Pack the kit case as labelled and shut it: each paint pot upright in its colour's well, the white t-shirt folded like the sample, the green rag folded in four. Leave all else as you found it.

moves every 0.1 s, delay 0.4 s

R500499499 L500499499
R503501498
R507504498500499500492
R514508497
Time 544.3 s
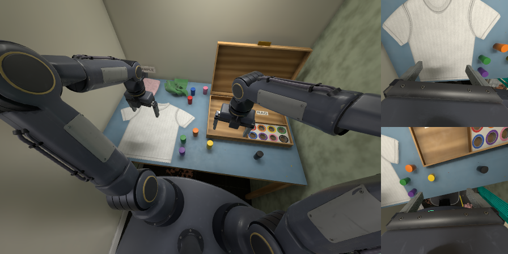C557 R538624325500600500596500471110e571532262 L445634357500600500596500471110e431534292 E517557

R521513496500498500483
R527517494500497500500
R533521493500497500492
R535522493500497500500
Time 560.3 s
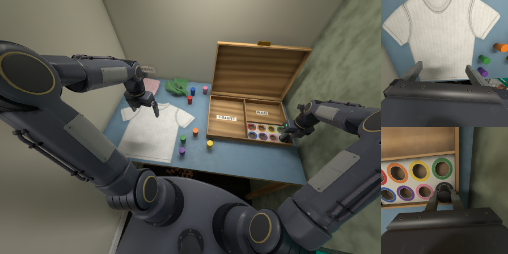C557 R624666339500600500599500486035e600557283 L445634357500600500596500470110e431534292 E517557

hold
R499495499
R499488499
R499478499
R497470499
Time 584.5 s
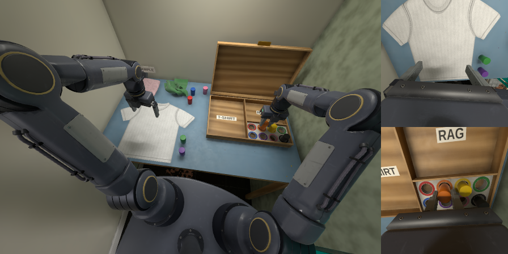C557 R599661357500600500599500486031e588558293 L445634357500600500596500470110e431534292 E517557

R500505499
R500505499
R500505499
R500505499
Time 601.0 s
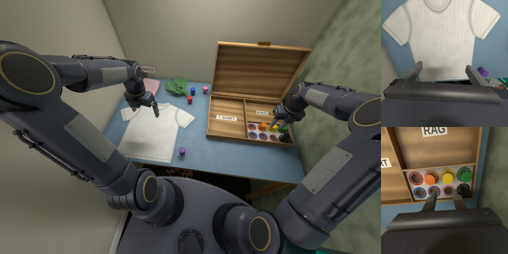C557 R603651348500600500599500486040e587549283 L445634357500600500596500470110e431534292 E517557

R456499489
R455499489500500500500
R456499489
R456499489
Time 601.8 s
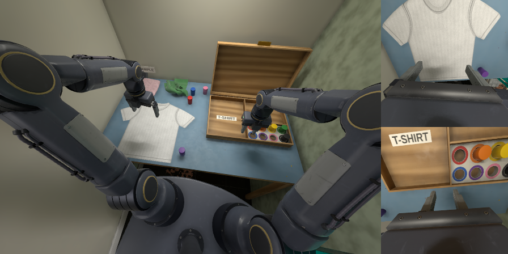C557 R565651339500600500599500486043e572540280 L445634357500600500596500470110e431534292 E517557

R455499489
R455499488
R456500488
R456500489
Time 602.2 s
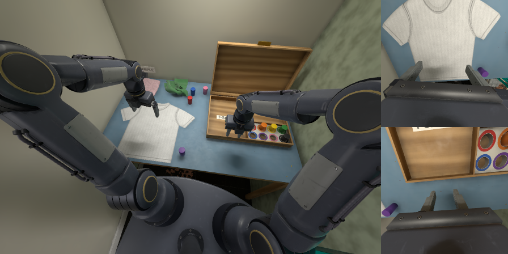C557 R546651334501600500599500486047e564539280 L445634357500600500596500470110e431534292 E517557

R456499489500500500503
R456499488
R456499489
R457499489
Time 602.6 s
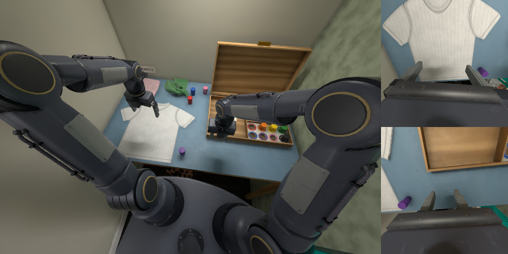C557 R526651330500600500599500486047e554538281 L445634357500600500596500470110e431534292 E517557

R457500489
R456502489
R463512490500500500503
R473524492
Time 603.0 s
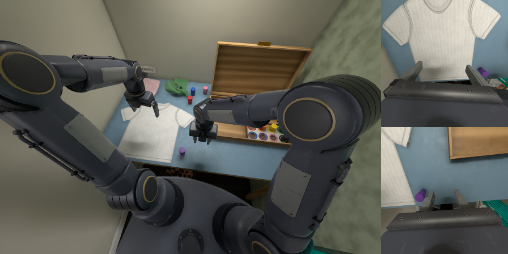C557 R509651326500600500599500486050e545539281 L445634357500600500596500470110e431534292 E517557

R486531496
R495532498
R501523499501500501500
R502514499
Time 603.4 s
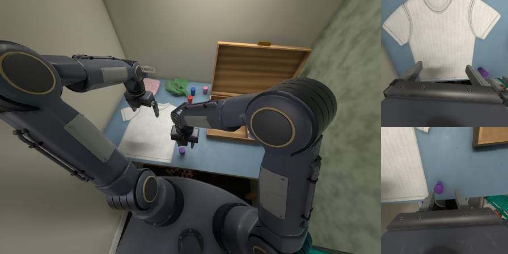C557 R492653322501600500599499486050e533542282 L445634357500600500596500470110e431534292 E517557

R501506499
hold
hold
hold
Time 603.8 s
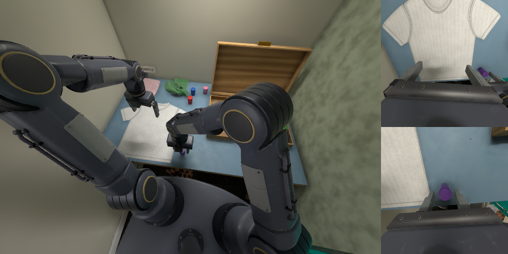C557 R488667321500600500599500486051e526548287 L445634357500600500596500470110e431534292 E517557

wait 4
R501499499
hold
hold
R501500499500500500496
hold
hold
hold
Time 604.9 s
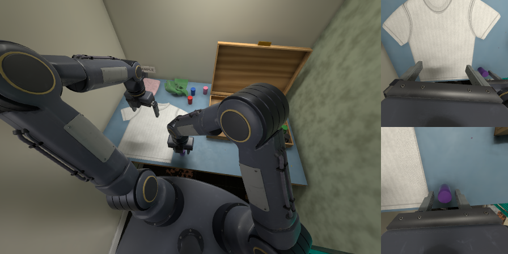C557 R488668321500600500599500486053e525548287 L445634357500600500596500470110e431534292 E517557

R501499499500500500496
hold
R500499499500500500496
hold
R500499499500500500496
hold
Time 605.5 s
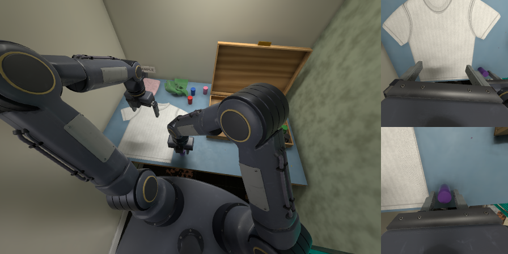C557 R488668321500600500599500486045e526549287 L445634357500600500596500470110e431534292 E517557

R501500499500500500496
hold
R501500499500500500496
hold
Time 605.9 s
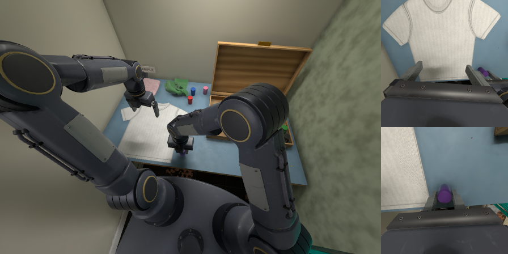C557 R488668321500600500599500486037e525549287 L445634357500600500596500470110e431534292 E517557

R501499499500500500496
hold
hold
R500495499
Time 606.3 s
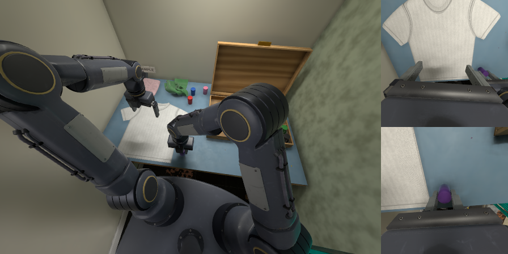C557 R488668321500600500599500486031e525549288 L445634357500600500596500470110e431534292 E517557

R500488499
R500478499
R502471499
R509466501
R518468502
R530480505
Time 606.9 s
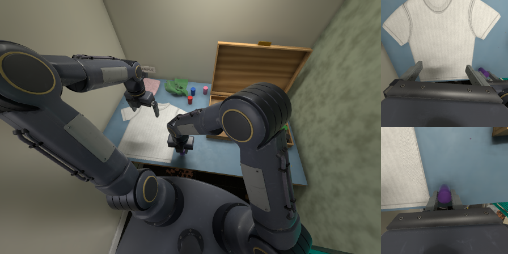C557 R488664321500600500599500486031e527546286 L445634357500600500596500470110e431534292 E517557

R539492507
R544498508
R544499508
R544500508
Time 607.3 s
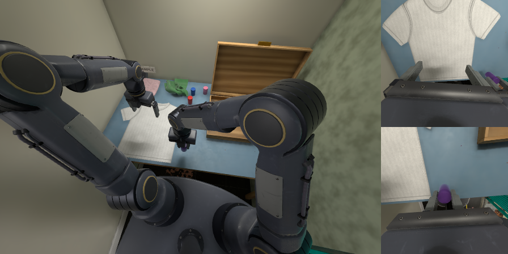C557 R493651322500600500599500486031e537540281 L445634357500600500596500470110e431534292 E517557

R543500507
R543499507
R543499508
R543500508
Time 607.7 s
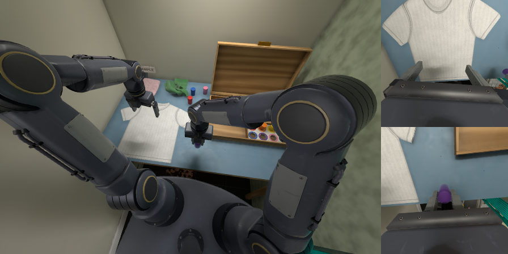C557 R510651325500600500599500486031e545538280 L445634357500600500596500470110e431534292 E517557

R543500508
R543499508
R543499508
R543499507
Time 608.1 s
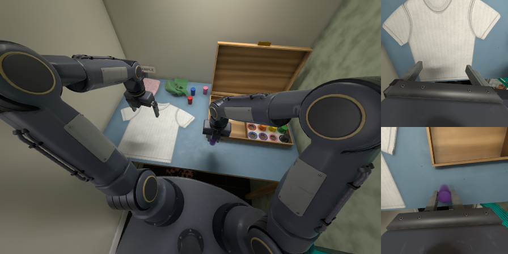C557 R528651329500600500599500486031e556538280 L445634357500600500596500470110e431534292 E517557

R543499507
R544499508
R544500508
R544500508
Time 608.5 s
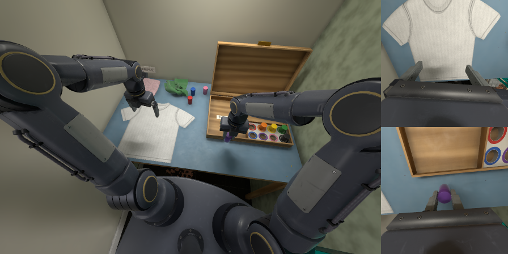C557 R546651333500600500599500486031e565538279 L445634357500600500596500470110e431534292 E517557

R543499508
R543499508
R543500508
R543501508
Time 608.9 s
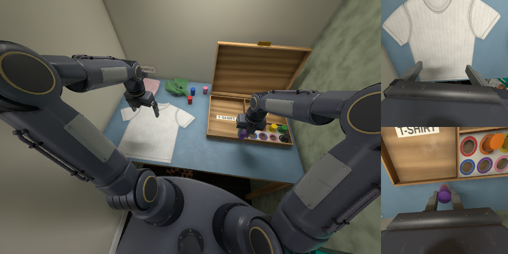C557 R567651337500600500599500486031e575540279 L445634357500600500596500470110e431534292 E517557

R541503507
R531512505
R517521503501500500500
R507520501
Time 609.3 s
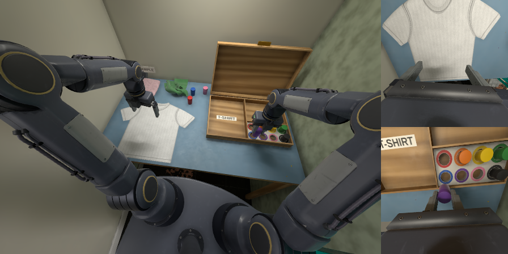C557 R586651341500600500599500486031e583544280 L445634357500600500596500470110e431534292 E517557

R501513499
R499505499
hold
R500500499
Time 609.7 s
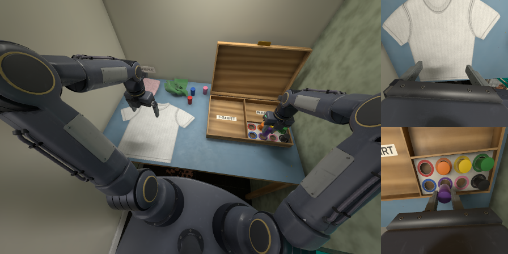C557 R597657343500600500599500486031e587549284 L445634357500600500596500470110e431534292 E517557

hold
hold
hold
R500500500
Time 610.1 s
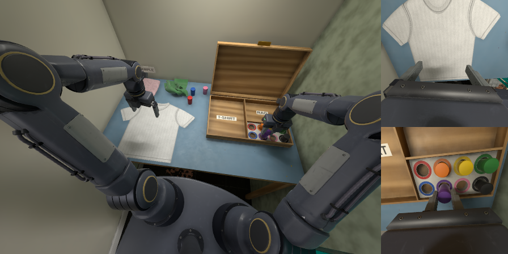C557 R597660343500600500599500486031e587549285 L445634357500600500596500470110e431534292 E517557

R499502500
R499504500
R500505499
R500505499
R500505499
R500505499
R500505499
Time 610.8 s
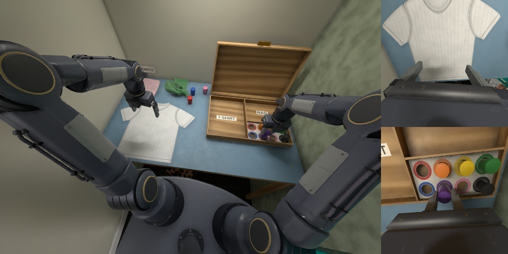C557 R597661343500600500599500486031e587550285 L445634357500600500596500470110e431534292 E517557

R500505499
R500505499
R500505499
hold
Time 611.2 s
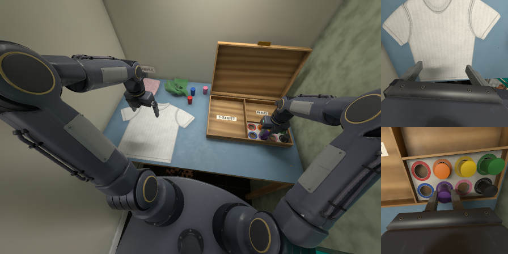C557 R597664343500600500599500486031e587551287 L445634357500600500596500470110e431534292 E517557

R500499499
hold
hold
hold
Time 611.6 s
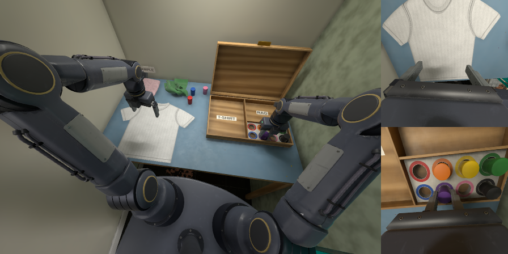C557 R597666343500600500599500486031e588552288 L445634357500600500596500470110e431534292 E517557

hold
hold
R500499500500500500510
R500499500500500500506
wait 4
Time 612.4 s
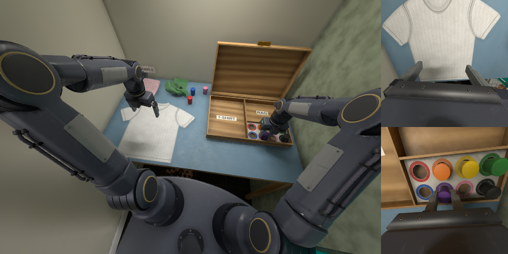C557 R597666343500600500599500486031e588552288 L445634357500600500596500470110e431534292 E517557

hold
hold
R500495499 L503500502
R500489499 L507502506501501500493
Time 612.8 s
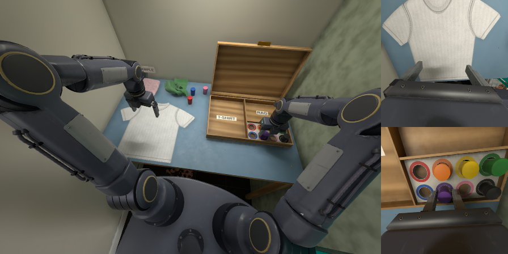C557 R597666343500600500599500486037e588552288 L445634357500600500596500470110e431534292 E517557

R500480499 L514504513502502499500
R500473497500500500503 L520506519502502499485
R500468490 L525508525503503499500
R500470480500500500505 L529510528504504499478
R501480469 L530510528504503498500
R501492461499500500504 L530509528503503498475
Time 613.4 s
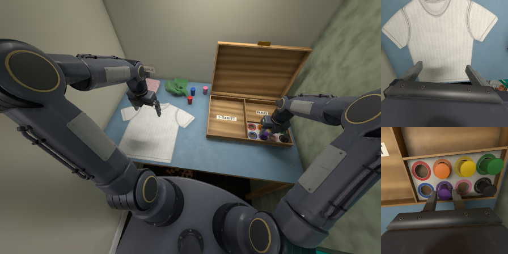C557 R597660343500600500599500486037e587548284 L449636361501600501595500469110e432536297 E517557

R501497458 L530509528503503499500
R501498458500500500504 L530509529504504499493
R501498457 L530509529504504498500
R501498457500500501503 L529509529504503498492
